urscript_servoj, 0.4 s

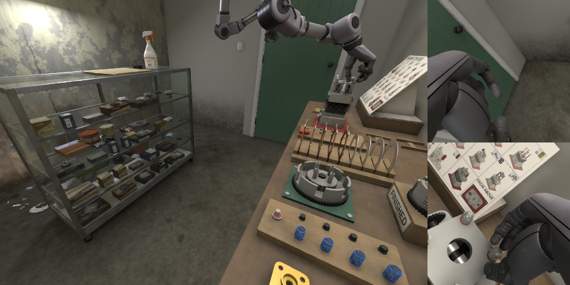R joints -14 17 99 -6 -54 38, 394 -410 1033, -1 -1 -100, 89 -45 -1, 24, tips 15 27 124, 22 66 125, 5 67 125, -11 40 66, -27 38 59. L joints -5 14 126 11 -83 9, 430 316 1196, 0 0 -100, -100 0 0, 13, tips 15 -27 109, 23 -66 110, 5 -43 74, -11 -40 66, -27 -37 59. Torso joints 772. Base. Camera -475 -995 1143, 30 84 -46, 94 -33 1
servoj([-0.2487, 0.2894, 1.7203, -0.1024, -0.9341, 0.6559]) # right
rq_move(190) # right
set_thumb([0.015, 0.027, 0.124]) # right
set_index([0.022, 0.066, 0.125]) # right
set_middle([0.005, 0.067, 0.125]) # right
set_ring([-0.011, 0.040, 0.066]) # right
set_little([-0.027, 0.038, 0.059]) # right
servoj([-0.0941, 0.2469, 2.2004, 0.1837, -1.4505, 0.1494]) # left
rq_move(221) # left
set_thumb([0.015, -0.027, 0.109]) # left
set_index([0.023, -0.066, 0.110]) # left
set_middle([0.005, -0.043, 0.074]) # left
set_ring([-0.011, -0.040, 0.066]) # left
set_little([-0.027, -0.037, 0.059]) # left
set_torso([0.772])
set_base([0.000, 0.000, 0.0000])

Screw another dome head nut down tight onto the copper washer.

servoj([-0.2457, 0.5884, 1.7161, 0.8429, -0.8534, -0.4522]) # right
rq_move(191) # right
set_index([0.023, 0.066, 0.125]) # right
servoj([-0.0937, 0.2458, 2.2002, 0.1816, -1.4500, 0.1483]) # left
rq_move(220) # left
set_thumb([0.015, -0.027, 0.108]) # left
set_ring([-0.012, -0.040, 0.065]) # left
set_little([-0.027, -0.038, 0.059]) # left
